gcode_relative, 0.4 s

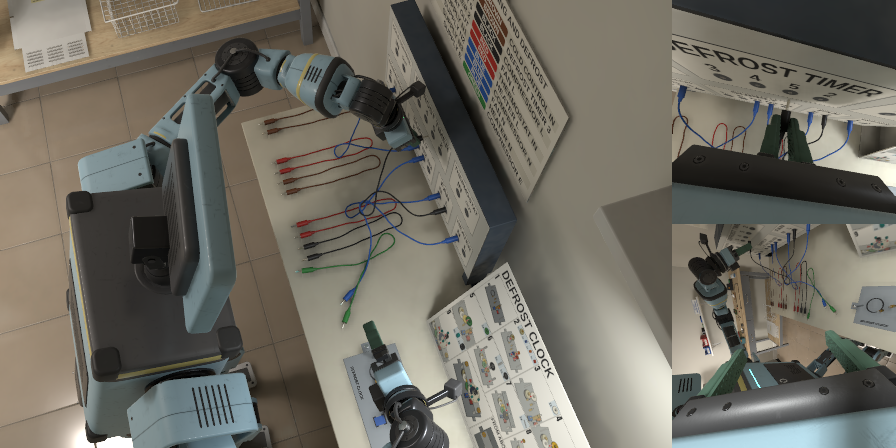R 407 -232 388, 2 84 -55, 23 -54 -81, 110. L 640 238 264, 49 -2 -87, -1 -100 2, 12. Base. Camera 257 -527 1623, 10 41 -91, 96 -29 -2

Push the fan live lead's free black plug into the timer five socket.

T2 G91 G1 X4.2 Y0.1 Z-1.0 A0.0 B0.0 C0.0 S0.0
